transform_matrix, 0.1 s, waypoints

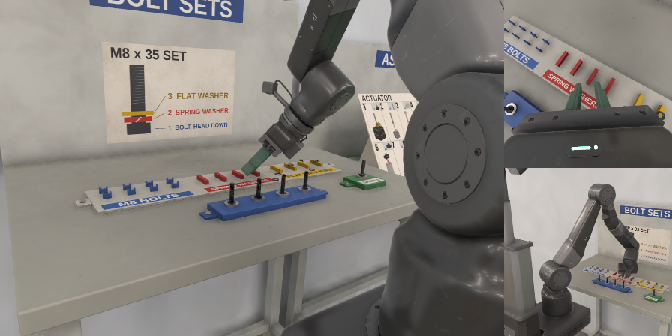R 561 -98 895, 51 39 -77, 60 -80 0, 24. Base. Camera -58 319 1116, 79 -54 -29, -55 -84 6
matrix: 0.612 0.602 0.513 0.561 0.460 -0.798 0.389 -0.098 0.643 -0.002 -0.766 0.895; gripper: 0.024
base: 0.000 0.000 0.000

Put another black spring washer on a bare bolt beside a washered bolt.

matrix: 0.638 0.588 0.497 0.561 0.453 -0.809 0.376 -0.099 0.623 -0.014 -0.782 0.901
base: 0.000 -0.001 0.001
